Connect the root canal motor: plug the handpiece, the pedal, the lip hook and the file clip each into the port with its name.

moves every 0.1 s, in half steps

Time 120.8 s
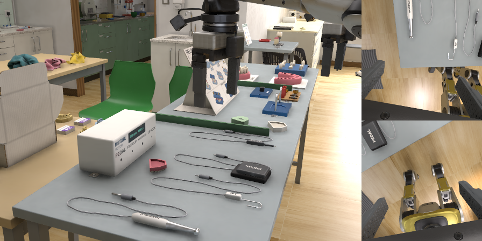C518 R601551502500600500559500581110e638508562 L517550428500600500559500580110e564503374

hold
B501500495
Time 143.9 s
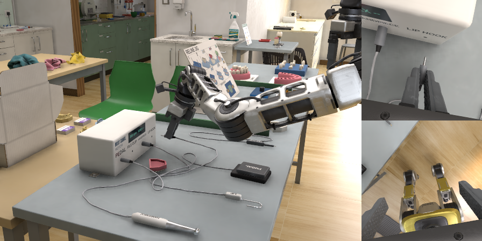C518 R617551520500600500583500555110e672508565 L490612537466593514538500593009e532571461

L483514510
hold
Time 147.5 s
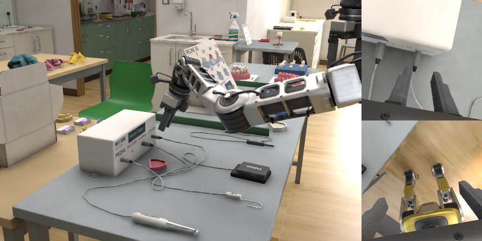C518 R617551520500600500583500555110e672508565 L488604540465593514537499593030e532567466

L586498544503498499500
L591508548
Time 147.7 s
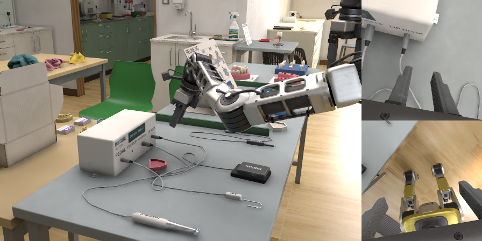C518 R617551520500600500583500555110e672508565 L495603543466593515537499593030e533568468

L591510548503500499500
L591510548
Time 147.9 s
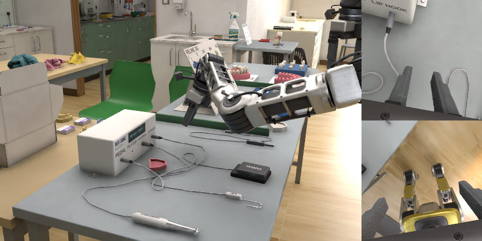C518 R617551520500600500583500555110e672508565 L508604549466593516537498593030e536570471

L591510548503500499500
L591510548503500499500
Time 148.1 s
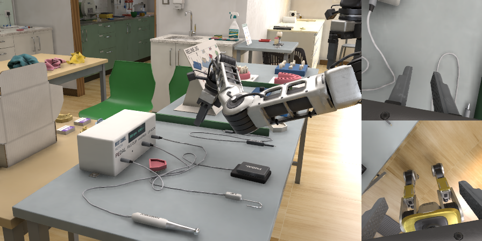C518 R617551520500600500583500555110e672508565 L518605555466593517537497593030e539572475

L591510548503500497500
L591508548
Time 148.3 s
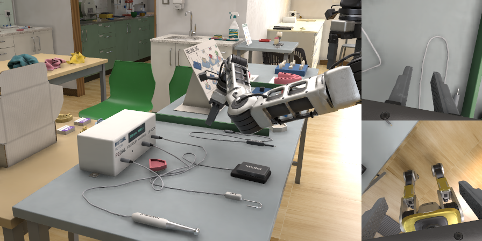C518 R617551520500600500583500555110e672508565 L528607560467593518537495593030e543573480

L588508549503498499500e539500546
L586508548
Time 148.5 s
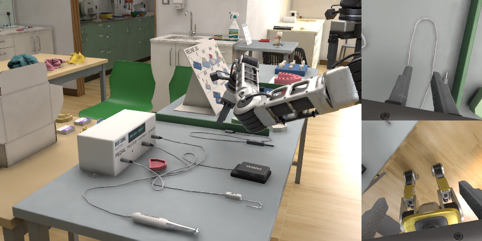C518 R617551520500600500583500555110e672508565 L537608565467593518536495593030e548574485

L578506543503500499500
L561506531
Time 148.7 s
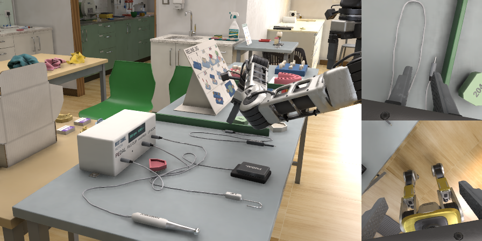C518 R617551520500600500583500555110e672508565 L546608569467593519536494593030e553573490

L541504521
L520502510
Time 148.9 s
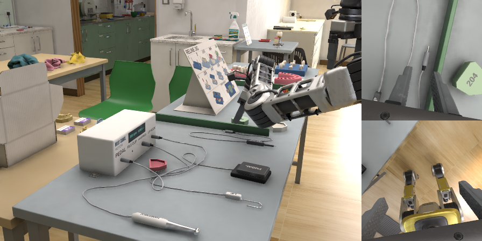C518 R617551520500600500583500555110e672508565 L550609571467593519536493593030e556573492

hold
L500502500
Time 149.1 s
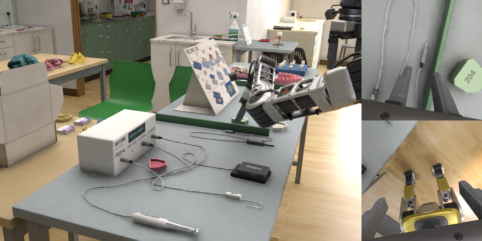C518 R617551520500600500583500555110e672508565 L552609572467593519536493593030e556573493

hold
L498502499500500500485
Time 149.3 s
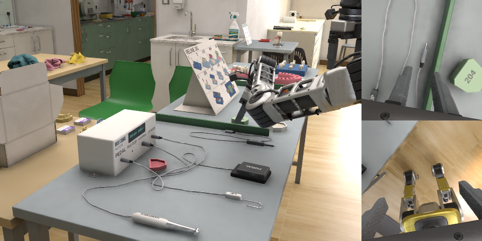C518 R617551520500600500583500555110e672508565 L552609572467593519536493593030e556573492

L491508501503502499500
L483518504505502498500
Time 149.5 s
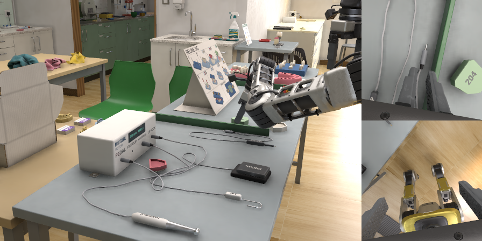C518 R617551520500600500583500555110e672508565 L551610572468593521537492593015e556574492

L479528509505502498500
L480532511
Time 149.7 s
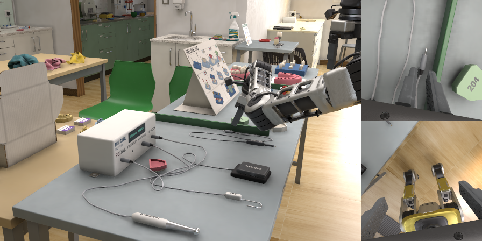C518 R617551520500600500583500555110e672508565 L548613573469592522537490592015e556575491

L483532510
L487532512
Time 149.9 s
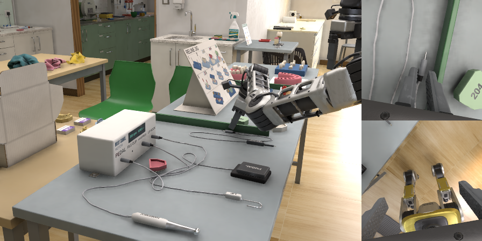C518 R617551520500600500583500555110e672508565 L546617575469592522537490592015e556575491

L490528509
L493522506
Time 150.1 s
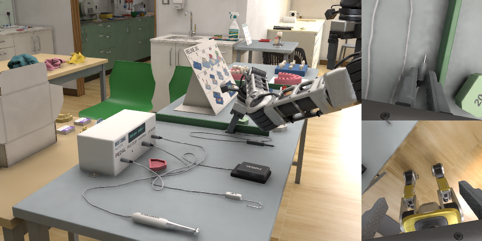C518 R617551520500600500583500555110e672508565 L545620576469592522537490592015e557576492

L494514504
L497508503
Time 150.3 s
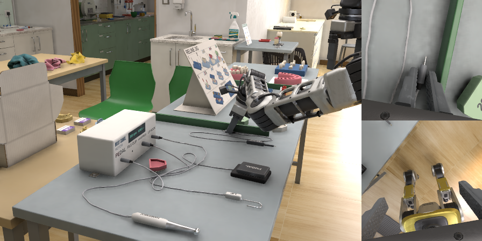C518 R617551520500600500583500555110e672508565 L545621576469592522537490592015e558576492

L499504502
hold
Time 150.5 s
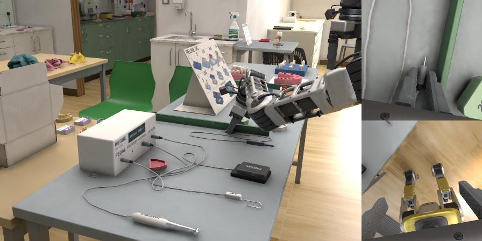C518 R617551520500600500583500555110e672508565 L545621576469592522537490592015e558576492

hold
L500500500500500500485
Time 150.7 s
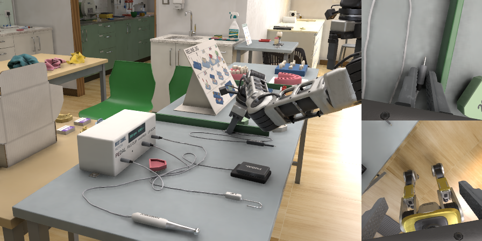C518 R617551520500600500583500555110e672508565 L545622576469592522537490592014e558576492

hold
hold
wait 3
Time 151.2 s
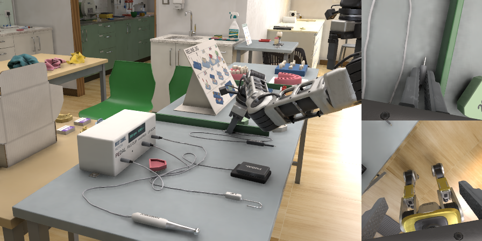C518 R617551520500600500583500555110e672508565 L545622576469592522537490592009e558576492

L500476500
L497450497
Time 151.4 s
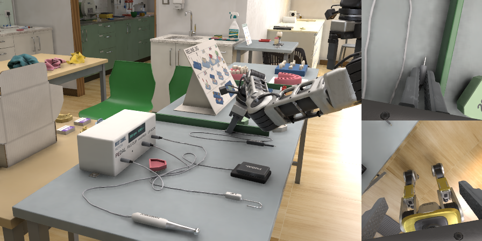C518 R617551520500600500583500555110e672508565 L545621576469592522537490592009e558575492

L485434483
L468436463e455482477
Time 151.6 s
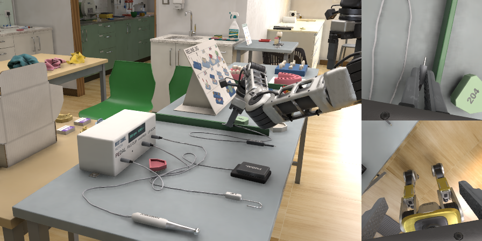C518 R617551520500600500583500555110e672508565 L545615576469592523537490592009e555574491

L450458443497500501500
L437484427496500500500
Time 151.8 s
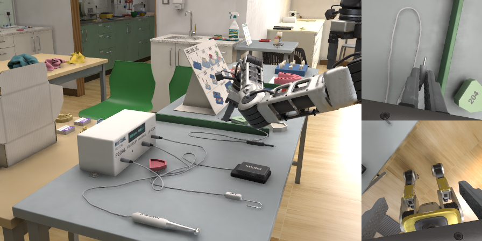C518 R617551520500600500583500555110e672508565 L538607569468592522537491592009e549573487

L431498420496500500500
L432500418
